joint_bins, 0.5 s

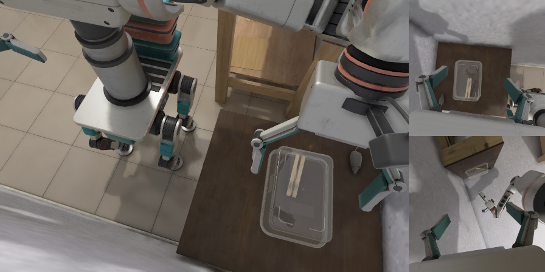R joints 51 18 -47 136 -133 64 -12, 382 123 757, 3 98 -18, -99 5 11, 144. L joints -23 67 73 126 140 -141 -119, 385 600 710, 36 4 -93, -10 -99 -8, 144. Torso joints 190. Camera 507 482 1064, -41 -14 -90, -28 96 -2

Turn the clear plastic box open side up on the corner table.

119 88 91 78 122 60 76 255 73 131 157 103 133 133 126 255 128
